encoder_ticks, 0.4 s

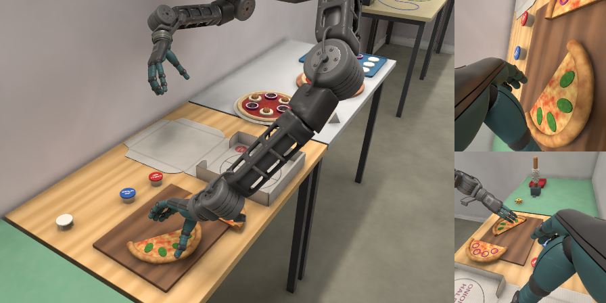R joints -36 13 1 134 51 -66 -8, 282 -123 276, -20 54 -82, 93 36 2, 96, tips 15 -12 123, 21 106 124, 4 106 125, -13 107 122. L joints 42 39 -88 53 -23 33 18, 541 246 66, 56 -14 -82, 20 98 -3, 96, tips 15 19 119, 21 -114 120, 4 -113 121, -13 -114 118. Torso joints 612. Base. Camera 870 926 811, -50 -66 -55, -80 60 0
1635,2196,2062,3571,2632,1300,1960,96,15,-12,123,21,106,124,4,106,125,-13,107,122,2528,2488,1047,2646,1786,2429,2250,96,15,19,119,21,-114,120,4,-113,121,-13,-114,118,612,0,0,2048

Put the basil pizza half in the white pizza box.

1636,2196,2062,3571,2633,1300,1959,96,15,-12,123,21,106,124,4,106,125,-13,107,122,2485,2382,1090,2469,1804,2484,2171,96,15,19,118,21,-114,120,4,-113,121,-13,-115,117,612,0,0,2048
